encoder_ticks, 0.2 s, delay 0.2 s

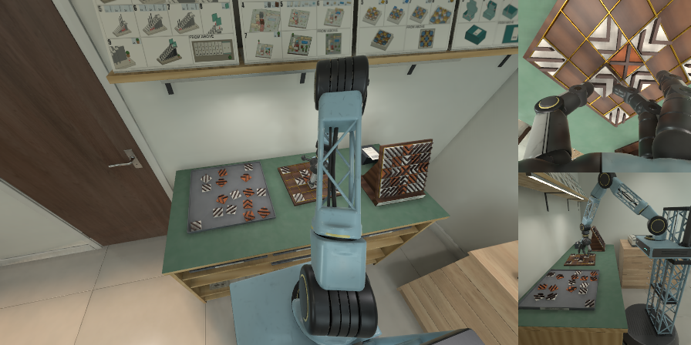R joints 16 46 -15 105 21 32 0, 639 -304 78, 1 0 -100, 71 -71 0, 33, tips 0 -31 176, 30 94 176, 0 25 178, -30 94 176. Torso joints 649. Base. Head -14 47. Camera 17 183 920, 66 -17 -73, -24 -97 0
2235,2572,1879,3240,2287,2408,2049,33,0,-31,176,30,94,176,0,25,178,-30,94,176,649,0,0,2048,1887,2583

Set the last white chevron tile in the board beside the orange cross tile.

2236,2576,1881,3238,2287,2405,2047,18,0,-23,174,30,94,176,0,12,175,-30,94,176,649,0,0,2048,1887,2583
